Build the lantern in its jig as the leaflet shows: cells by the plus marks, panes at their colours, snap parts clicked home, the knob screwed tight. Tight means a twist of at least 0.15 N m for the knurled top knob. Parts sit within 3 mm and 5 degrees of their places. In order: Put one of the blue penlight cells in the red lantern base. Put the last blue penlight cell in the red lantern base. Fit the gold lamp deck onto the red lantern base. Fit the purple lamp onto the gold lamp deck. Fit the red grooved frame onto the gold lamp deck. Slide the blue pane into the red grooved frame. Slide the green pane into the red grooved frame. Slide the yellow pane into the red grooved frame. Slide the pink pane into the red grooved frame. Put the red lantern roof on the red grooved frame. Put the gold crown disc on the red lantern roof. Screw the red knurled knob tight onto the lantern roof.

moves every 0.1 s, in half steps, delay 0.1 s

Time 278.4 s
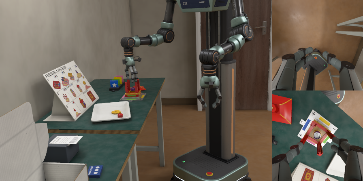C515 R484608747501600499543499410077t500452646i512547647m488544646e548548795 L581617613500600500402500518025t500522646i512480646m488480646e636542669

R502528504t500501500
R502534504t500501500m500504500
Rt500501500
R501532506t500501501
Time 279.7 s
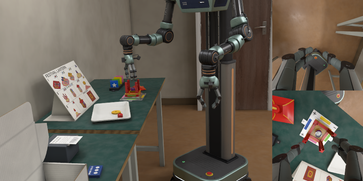C515 R483604749501600499540499409075t500455646i512547648m488545646e547548796 L581617613500600500402500518025t500522646i512480646m488480646e636542669

R452482586500526500500t500509499i500490499m500488500
R442494598500530500500t500511500i500488499m500488500
R437504605500532500500t500511500i500488500m500488500
R441510603500532500500t500512500i500488500m500488500
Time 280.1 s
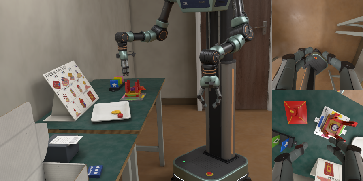C515 R472602768501600499521499402048t500468645i512535647m488530647e538544812 L581617613500600500402500518025t500522646i512480646m488480646e636542669

R444514602500532500500t500512500i500488500m500488500
R445520601500530500500t500507500i500488500m500495500
R448526593500528500500t500505500i500489500m500495500
R453530582501526503500t500504500i500495500m500497500
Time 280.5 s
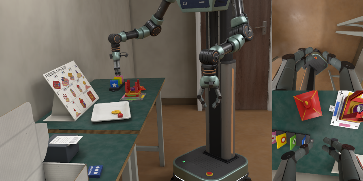C515 R460606789501600499498499400024t500480646i512522647m488519647e529535827 L581617613500600499402500518025t500522646i512480646m488480646e636542669

R463528564501522503500t500501500i500499500m500499500
R475524546500516500500t500506498i500496498m500495498
R486520531500512500500t500501500i500499500m500499500
R492518519502508501500t500505498i500495499m500496499
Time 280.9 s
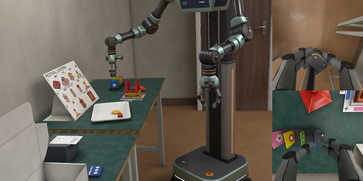C515 R452612802501600499483499401015t500484645i512517646m488516646e524531830 L581617613500600499402500518025t500522646i512480646m488480646e636542669

R497512508502504501500t500508497i500493498m500494498
R499510504500504500500t500498501i500500501m500501501
Rt500496502i500502501
hold
